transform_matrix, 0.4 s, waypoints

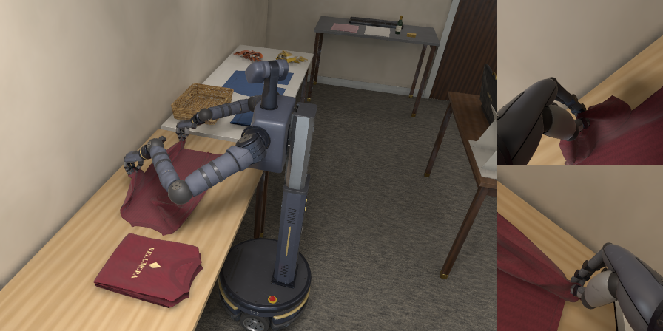R 589 -261 84, 22 -1 -98, 97 -3 22, 0, tips 15 34 124, 21 49 125, 7 49 126, -12 47 121, -28 49 109. L 640 185 152, 19 -2 -98, -98 10 -20, 0, tips 16 -37 124, 21 -50 125, 8 -49 126, -13 -47 121, -28 -48 109. Base. Camera -228 1577 1254, 18 -81 -56, -97 -25 4
right matrix: 0.034 0.975 0.222 0.589 0.999 -0.034 -0.007 -0.261 0.001 0.222 -0.975 0.084; gripper: 0.000; thumb: 0.015 0.034 0.124; index: 0.021 0.049 0.125; middle: 0.007 0.049 0.126; ring: -0.012 0.047 0.121; little: -0.028 0.049 0.109
left matrix: -0.097 -0.976 0.195 0.640 -0.995 0.095 -0.020 0.185 0.000 -0.196 -0.981 0.152; gripper: 0.000; thumb: 0.016 -0.037 0.124; index: 0.021 -0.050 0.125; middle: 0.008 -0.049 0.126; ring: -0.013 -0.047 0.121; little: -0.028 -0.048 0.109
base: 0.000 0.000 0.000

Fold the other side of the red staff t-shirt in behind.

right matrix: 0.034 0.966 0.255 0.581 0.999 -0.033 -0.008 -0.259 0.001 0.255 -0.967 0.090; thumb: 0.019 0.068 0.108; index: 0.019 0.029 0.115; middle: 0.005 0.038 0.120; ring: -0.012 0.046 0.121
left matrix: -0.098 -0.976 0.192 0.624 -0.995 0.096 -0.019 0.186 0.000 -0.193 -0.981 0.157; thumb: 0.020 -0.071 0.106; index: 0.019 -0.031 0.116; middle: 0.005 -0.039 0.120
